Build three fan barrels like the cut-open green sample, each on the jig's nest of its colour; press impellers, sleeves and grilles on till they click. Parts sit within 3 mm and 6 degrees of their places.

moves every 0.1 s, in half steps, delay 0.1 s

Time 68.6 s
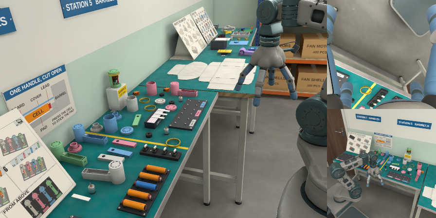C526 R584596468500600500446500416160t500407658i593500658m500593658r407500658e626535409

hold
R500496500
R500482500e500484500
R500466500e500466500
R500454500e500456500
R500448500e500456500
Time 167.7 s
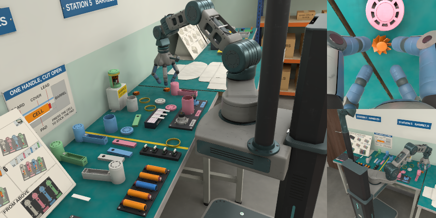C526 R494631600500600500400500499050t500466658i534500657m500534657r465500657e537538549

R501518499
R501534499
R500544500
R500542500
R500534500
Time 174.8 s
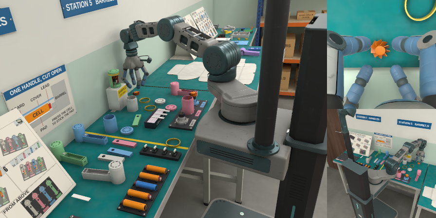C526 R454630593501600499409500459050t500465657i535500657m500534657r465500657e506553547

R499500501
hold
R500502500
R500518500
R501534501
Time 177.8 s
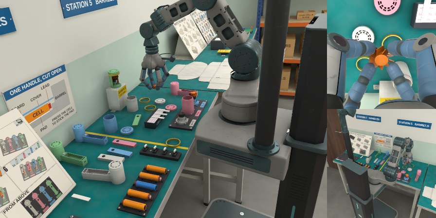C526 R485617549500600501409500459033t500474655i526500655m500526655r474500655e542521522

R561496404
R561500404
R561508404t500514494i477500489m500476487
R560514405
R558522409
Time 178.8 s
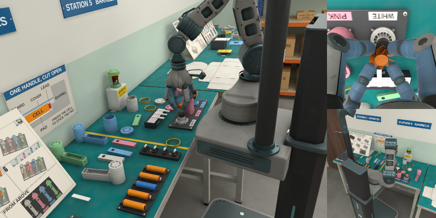C526 R512624508500600500409500459033t500474655i526500656m500526655r474500655e566512504

hold
hold
hold
hold
R500510500
R500520500
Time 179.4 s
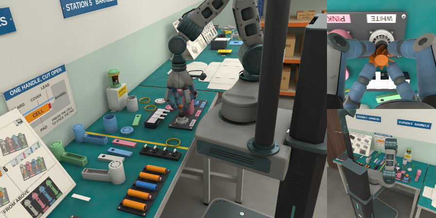C526 R512624507500600500409500459033t500474655i526500656m500526655r474500655e566512504

R500522500
R499520501
R500520500m499475487
R500518500
R500520500
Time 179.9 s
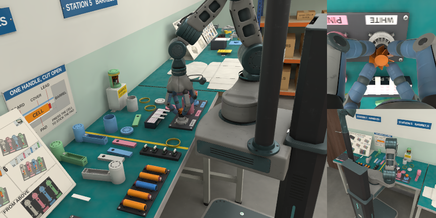C526 R512629507500600500409500459033t500474655i526500656m500526655r474500655e562513504

R500522500i476500488m500477488r524500488
hold
hold
R503512500t500511495i482500491m500482491r518500491
R503504500t500504499i494500498m500494498r506500498
R503504500t500499500i501500500m500501500r499500500
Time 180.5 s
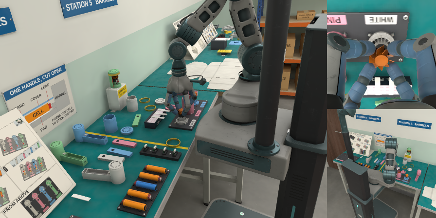C526 R511629507500600500409500459033t500474655i526500655m500526655r474500655e562513504

Rt500497500i503500500m500503500r497500500
hold
R500500500t500500499i500500499m500499500r500500499
R494476500t500493501i508500501m500507501r493500501
R484454501t500489502i511500502m500511502r489500502
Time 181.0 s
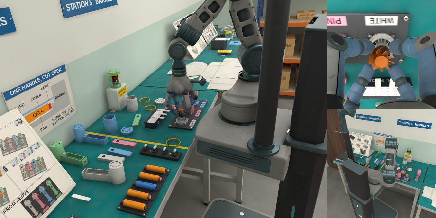C526 R512630507500600500409500459039t500471655i529500655m500529655r471500655e562513504

R453450499t500489502i512500502m500512502r488500502
R421460496t500493501
R397474494t500496501m500505501r495500501
R388484493i502500500m500503500
R384492492501500501500
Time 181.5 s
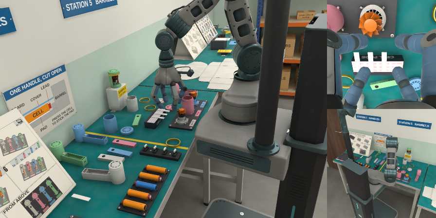C526 R500620507500600500409500459061t500460657i540500657m500540657r460500657e556513506

R383496493i501500500
R383500490e407536498
R383502490
R386506490
R384508492
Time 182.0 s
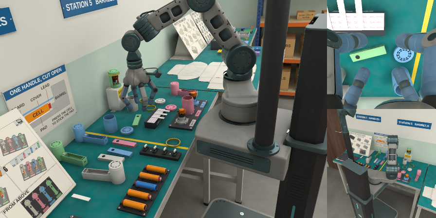C526 R469618505501600500409501459065t500458658i542500657m500542657r458500658e530521506

R389510490
R397512491
R417512492
R441510494
R470506497
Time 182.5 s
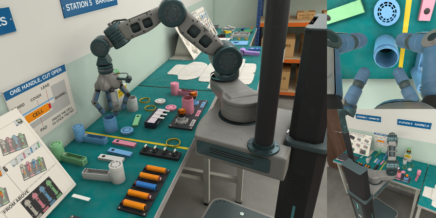C526 R439621502501600500409501459065t500458658i542500657m500542657r458500658e506531505

R492502500
hold
hold
R500518500
R499534501
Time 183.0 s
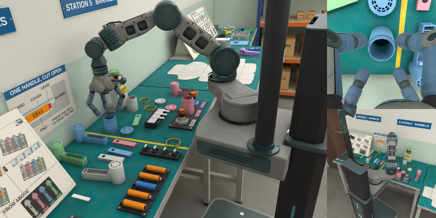C526 R435621502500600500409500459065t500458658i542500657m500542657r458500658e503533504

R499542501
R500538500e493522501
R503532500
R501522501t500506500i495500500m500494500r506500500
R500514500t500502499i498500499m500497499r503500499
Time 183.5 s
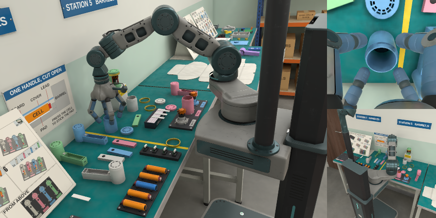C526 R435631502500600500409500459065t500458658i542500657m500542657r458500658e501537504

Rt500509498i487500497m500487497r513500497
R500502500t500505500i496500500m500496500r505500500
Rt500503501m500497501
Rt500501500i497500500m500497500r504500499
Rt500509496i485500494m500485494r516500494
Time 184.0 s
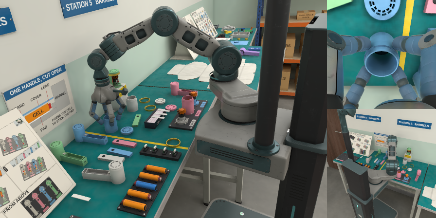C526 R435632502500600500409500459051t500465657i536500656m500535657r465500657e501538504

R501498501t500516493i474500489m500474489r526500488
R506484503t500518492i472500487m500472487r528500487
R515468508i473500488m500473488
R537456523t500516494
R559452535
R576452547
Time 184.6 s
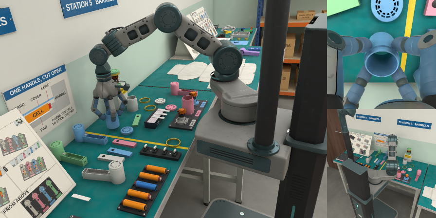C526 R439627504500600500409500459048t500467656i534500656m500533656r467500656e505534506

R584458551
R587464554
R588470555
R591474555
R591478555
